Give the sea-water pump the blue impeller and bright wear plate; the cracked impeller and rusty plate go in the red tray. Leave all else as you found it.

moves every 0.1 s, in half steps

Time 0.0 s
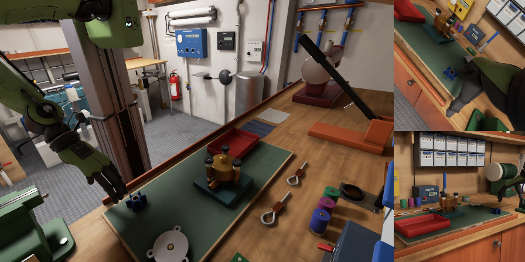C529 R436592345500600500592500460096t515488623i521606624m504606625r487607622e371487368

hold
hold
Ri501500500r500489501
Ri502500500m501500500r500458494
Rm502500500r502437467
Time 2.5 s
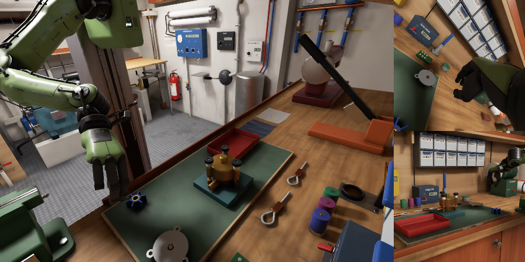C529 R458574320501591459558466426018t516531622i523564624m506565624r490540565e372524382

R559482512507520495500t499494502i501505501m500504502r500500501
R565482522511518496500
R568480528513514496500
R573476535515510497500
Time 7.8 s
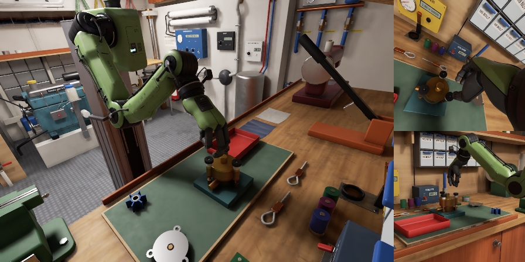C529 R508572354500600500555500416027t515526624i524568625m506568625r490540566e438564399

hold
hold
hold
R489516512
R481528521
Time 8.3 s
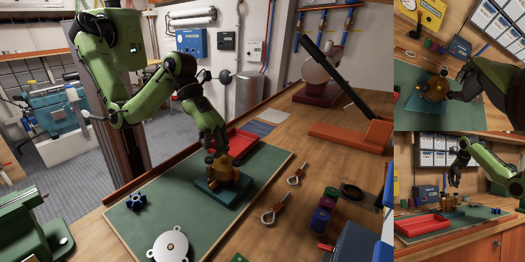C529 R507574356500600500555500416027t515526624i524568625m506568625r490540566e437565400

R484524518
hold
hold
hold
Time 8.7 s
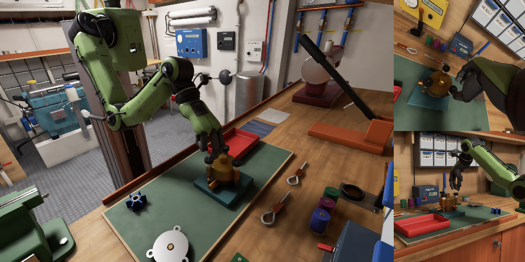C529 R505576357500600500555500416027t515526624i524568625m506568625r490540566e434567401

R500500500
hold
hold
R499510499504512493500
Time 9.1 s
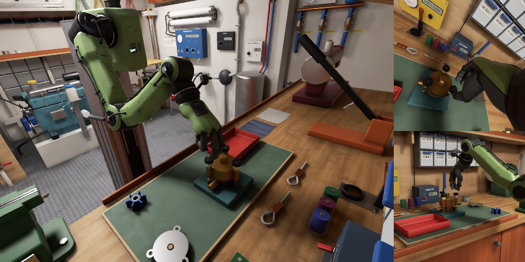C529 R505576357500600500554500416027t515526624i524568625m506568625r490540566e435567401

R498522496508522485500
R497532497506520487500
R499534499505514491500
R500522500503508494500
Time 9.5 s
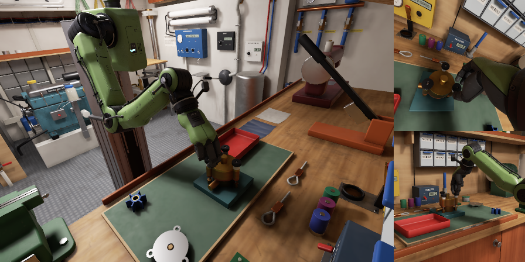C529 R505582357509600505543500410027t515526624i524568625m506568625r490540566e431569402

R500508500
hold
hold
Rt500504500i500497500m500496500
Rt500505500m500495500
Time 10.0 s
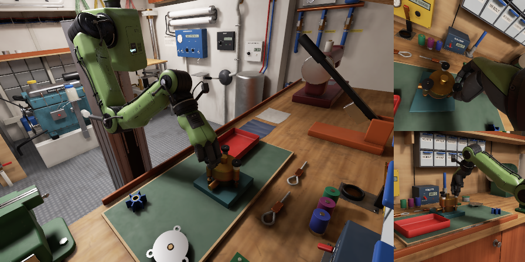C529 R505582357510599504542500409025t515527624i524567625m506566625r490540566e430570403

Rt501500500i500496500m500495500
Rt500499500i500496501m500495500
Rm500495500
Ri500495500m500494500
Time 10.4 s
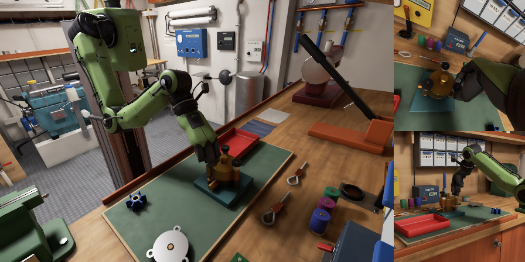C529 R505582357510599504542500409021t515526625i524563626m506561626r490540566e430570403

Ri500493500m500500499
Ri500493500m500501499
Rt501505499i499498499m500496499
Rt501510498i498497498m500494499r500500499
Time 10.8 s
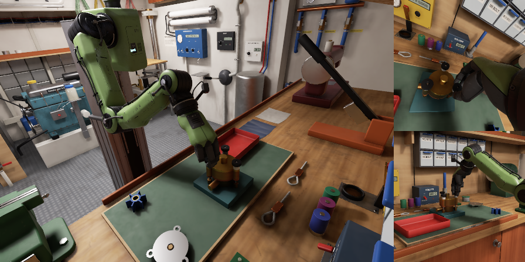C529 R505582357510599504542500409018t515526624i524560626m506560626r490540566e430570403

Rt501513497i498495497m500492498r500500497
Rt501510498i499495498m500495498
Rt501509498r500500497
Rr500500497
hold
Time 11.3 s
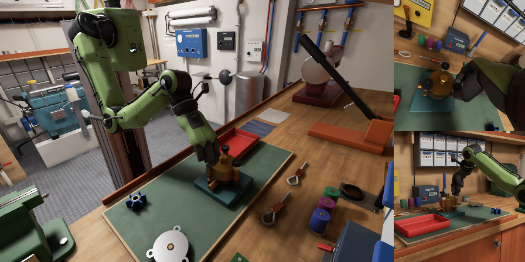C529 R505582357510599504542500409017t515527624i524560626m506559626r490540561e430570403

Rm500494498r500501497
hold
Rt501511497i499494498m499493497r500501498
Rt501519495i498491497m499490495r500501498
R501500501500498500500t502524492i498488496m499487494
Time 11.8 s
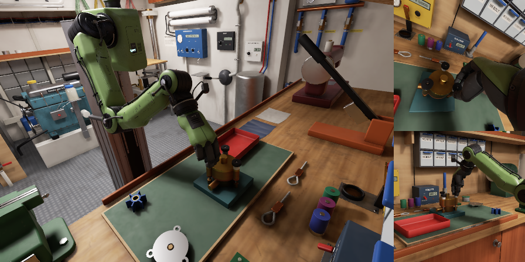C529 R505582357510599504542500409017t515528624i524560626m506559625r490542558e430570403

R501500501499494504500t502524492r500501499
R503500503496488507500i498487495r500501499
R503500503495484509500t503525491i497486495m500487494
R503500503495484509500t504527490i496485494m500487493
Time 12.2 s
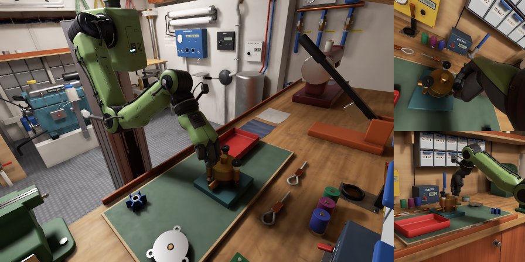C529 R505583357505600502549500413015t515529624i525560626m506557625r490543556e431570403

R504500504495484509500t504530488i496484493m499486492
R504500504493482510500t504532487i496482492m499485492
R504500504493482510500t503532487
R506498505495482509500m499486493
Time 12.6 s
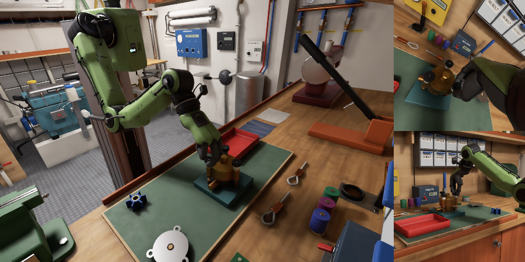C529 R505583356498600498559500419015t516529624i523560625m509557625r490543556e432569403

R506500508495482509500
R505500507492482509500
R505500507492482509500
R505500507492482509500
